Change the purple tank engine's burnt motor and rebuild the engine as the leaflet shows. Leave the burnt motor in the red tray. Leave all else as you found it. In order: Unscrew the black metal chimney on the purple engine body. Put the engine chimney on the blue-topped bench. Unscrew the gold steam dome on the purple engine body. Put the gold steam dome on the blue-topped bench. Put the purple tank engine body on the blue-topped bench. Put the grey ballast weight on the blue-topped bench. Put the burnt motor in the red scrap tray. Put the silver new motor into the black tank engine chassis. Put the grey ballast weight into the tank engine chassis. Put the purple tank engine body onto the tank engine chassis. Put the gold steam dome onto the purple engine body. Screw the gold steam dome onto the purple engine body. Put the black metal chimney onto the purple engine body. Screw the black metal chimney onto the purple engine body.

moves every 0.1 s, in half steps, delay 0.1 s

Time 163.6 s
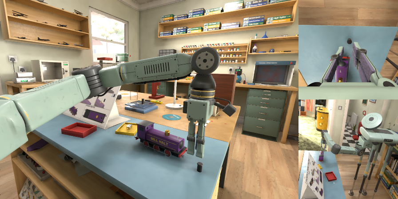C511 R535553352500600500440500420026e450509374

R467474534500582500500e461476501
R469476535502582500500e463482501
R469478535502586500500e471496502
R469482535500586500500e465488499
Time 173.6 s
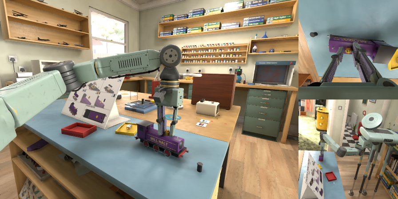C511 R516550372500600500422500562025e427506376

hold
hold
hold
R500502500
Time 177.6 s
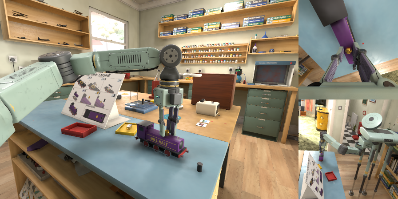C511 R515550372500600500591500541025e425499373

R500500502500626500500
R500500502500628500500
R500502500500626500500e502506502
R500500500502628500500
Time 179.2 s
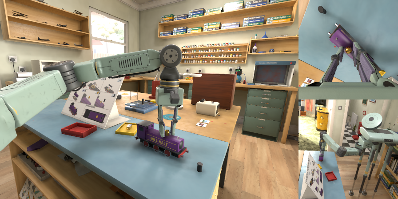C511 R516550372500600500400500501025e427506376

R500500500500626500500e498498500
R500502500500618500487e500492498
R500500500500576500500
hold
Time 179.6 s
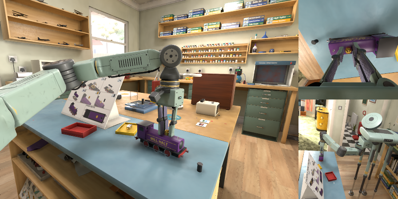C511 R516550372500600500434500575020e427505375

R500500500
hold
hold
R500500500502492500500
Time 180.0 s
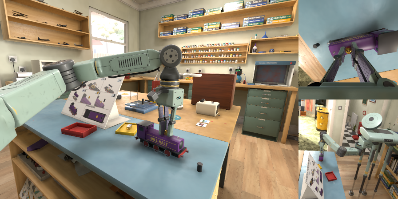C511 R516550372500600499438500578016e427505375

R500500500500452500500
R500500500500406500500
R500500500500380500500
R500500500500376500500
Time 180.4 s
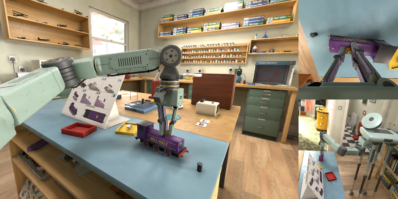C511 R516550372500600500411500545016e426503375

R500500500500372500500
R500500500500374500500
R500500500500374500500e501488496
R500500500498376500500
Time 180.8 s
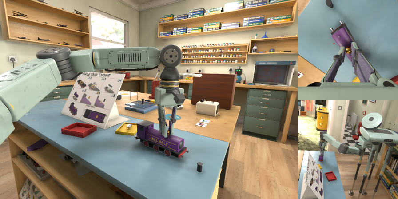C511 R516550372500600500409500458016e425496372

R500500500498376500500e502506502
R500500500500374500500
R500500500500374500500e502506502
R500500500500374500500e500500500
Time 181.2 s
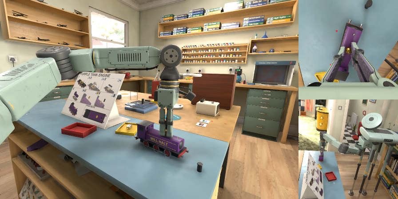C511 R515550372500600500475500403016e425495372

R500500500498374500500e500504502
R500500500498374500500e500502500
R500500500500374500500e498496498
R500500500500374500500e500504502
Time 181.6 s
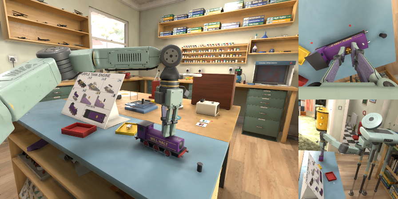C511 R515550372500600500569500428016e425495372

R500500500500376500500
R500500500500374500500e500504502
R500500500500372500500e500500500
R500500500500374500500e498506502
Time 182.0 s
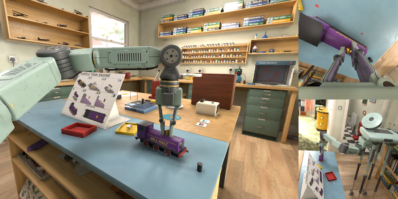C511 R515550372500600500600500496016e425495372

R500500500500372500500e498500500
R500500500500386500500
R500500500500426500500
R500500500500468500500
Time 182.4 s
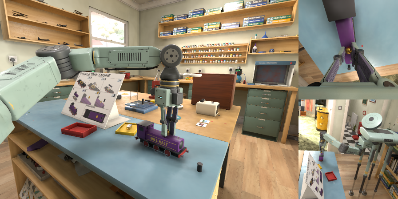C511 R515550372500600500570500572016e425495372

hold
hold
R500500500500500500510
R500500500500500500509
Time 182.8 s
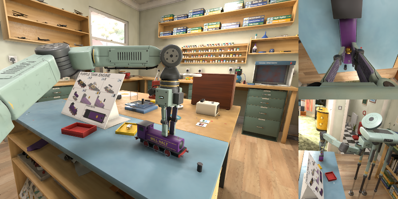C511 R515550372500600500565500576016e425493371

hold
hold
R500500500500510500500
R500500500500550500500
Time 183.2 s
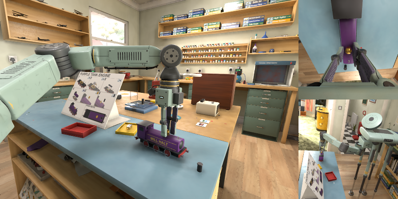C511 R515550372500600500565500576025e425493371

R500500500500596500500
R500500500500618500500
R500500502502626500500e503542515
R500500502502624500500
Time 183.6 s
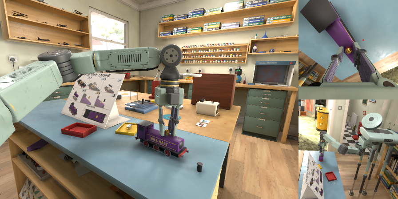C511 R515550372500600500598500520025e425498373

R500500500500624500500
R500500500500626500500
R500500500500626500500e500508502
R500500500500624500500e498500500
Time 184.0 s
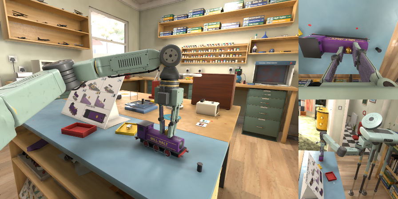C511 R515550372500600500577500436025e426505375

R500500500500626500500
R500500502500624500500e502494498
R502500500500626500500
R500500500500626500500e502502500
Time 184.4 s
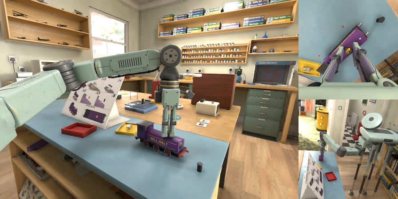C511 R515550372500600500498500400025e426506375

R500502500500624500500e500494498
R502500500500626500500
R500498500500626500500e500506502
R500500500500626500500e498496500
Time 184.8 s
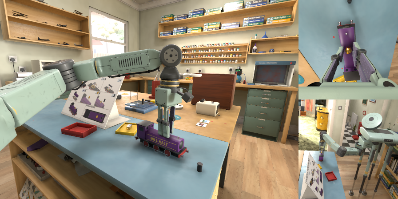C511 R516550372500600500421500439025e427505375

R500500500500624500500
R500500498500626500500e500500500
R500502498500626500500e498494498
R500500500500624500500
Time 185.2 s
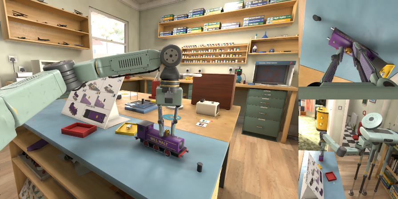C511 R516550372500600500403500523025e427506376

R500498500500618500487e500508502
R500500500500578500500
hold
hold
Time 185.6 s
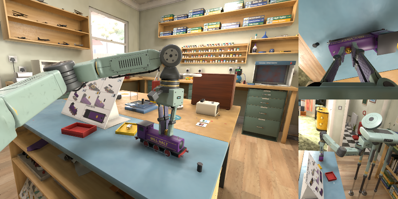C511 R516550372500600500438500578016e427506376

R500500500500500500500
hold
R500500500500492500500
R500500500500450500500e497482495
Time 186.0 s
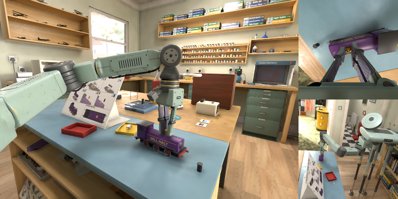C511 R516550372500600500438500578016e427506376

R500500500500404500500
R500500500500380500500
R500500500500376500500
R500500500500374500500
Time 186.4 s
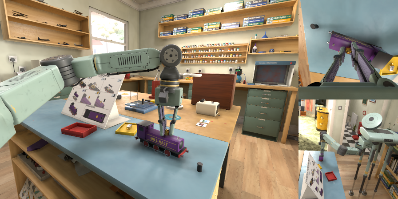C511 R516550372500600500401500513016e426500374

R500500500500374500500
R500500500500376500500e499488496
R500500500500376500500
R500500500498374500500e500502500
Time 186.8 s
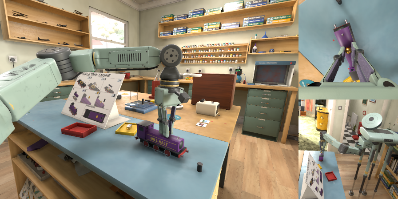C511 R516550372500600500421500439016e425496372

R500500500500374500500e500500500
R500500500500374500500e500500500
R500500500500376500500e500500500
R500500500500374500500e498496498
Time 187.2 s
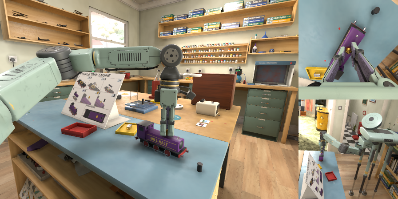C511 R515550372500600500498500400016e425495372

R500500500500376500500e498504502
R500500500500376498500e498498500
R500500500500376498500e499508504
R500500500500376500500
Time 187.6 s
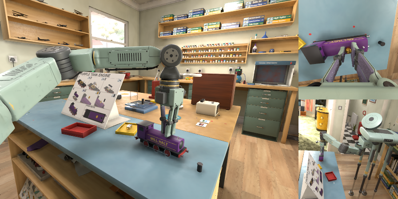C511 R515550372500600500576500435016e425495372

R500500500498374500500e500506502
R500500500500376500500e498502500
R500500500500372500500e500506502
R500498498500372500500e500498500
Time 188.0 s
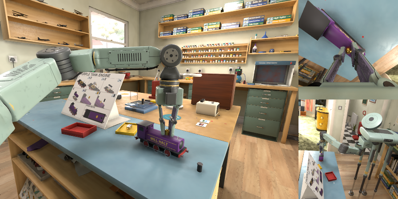C511 R515550372500600500598500519016e425496372

R500496498500384500500
R500498500500426500500
R500498500500470500500
hold
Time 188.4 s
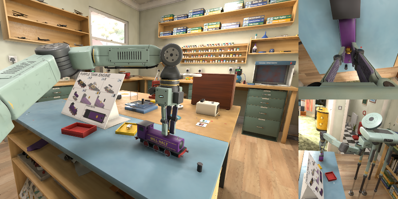C511 R515549372500600500565500576016e425493371

R500500500
R500498500
R500488500
R500478498500504500500
R502476492500522500500
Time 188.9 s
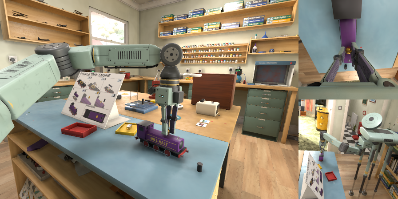C511 R515548372500600500565500576016e425493371

R503482484500546500500
R505492474500570500500
R505500466500586500500e510530512
R505506464500592500500
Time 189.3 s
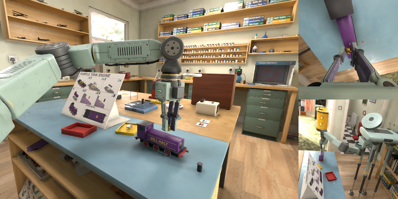C511 R516545369500600500584500554016e426493371

R505510464500594500500
R505512462500596500500
R505514462500596500500
R507516465500596500500
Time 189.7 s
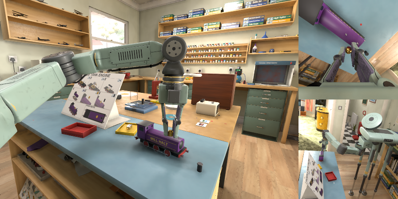C511 R517546361500600500599500489016e429500374

R507520465500598500500
R505522462500596500500
R505524464500594500500e512510502
R505528464500592500500e510508502
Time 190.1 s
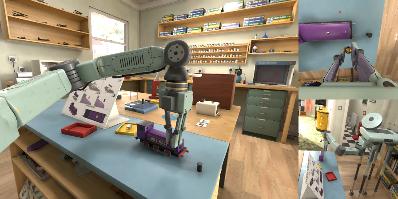C511 R518550354500600500570500429016e432506376

R505534464500592500500
R504542468498582500500
R505546474498570500500
R503546482500548500500
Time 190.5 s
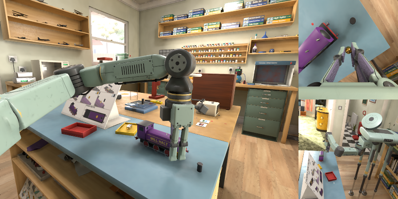C511 R519558346500600500508500400016e435512377

R502542490500526500500
R499532496500510500500
R500522498
R500510500
